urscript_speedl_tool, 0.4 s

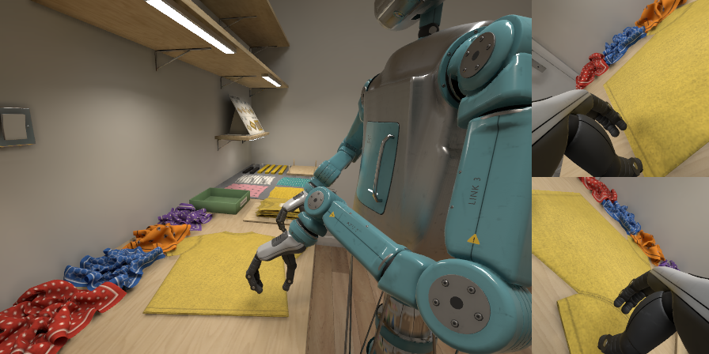R 99 372 833, 0 100 0, -100 0 2, 44, tips 15 18 124, 21 76 125, 4 76 125. L 20 372 531, 0 100 0, 100 0 -2, 44, tips 15 -17 124, 21 -76 125, 4 -76 125. Base. Camera 1220, 0 22 98, 100 -1 0

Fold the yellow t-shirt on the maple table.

speedl(in_tool([0.002, -0.027, 0.069, 0.00, 0.00, 0.00]), a=5) # right
rq_move(138) # right
set_thumb([0.000, 0.000, 0.000]) # right
set_index([0.000, 0.000, 0.000]) # right
set_middle([0.000, 0.000, 0.000]) # right
speedl(in_tool([-0.002, 0.011, 0.070, 0.00, 0.00, 0.00]), a=5) # left
rq_move(138) # left
set_thumb([0.000, 0.000, 0.000]) # left
set_index([0.000, 0.000, 0.000]) # left
set_middle([0.000, 0.000, 0.000]) # left
set_base([0.000, 0.000, 0.000])
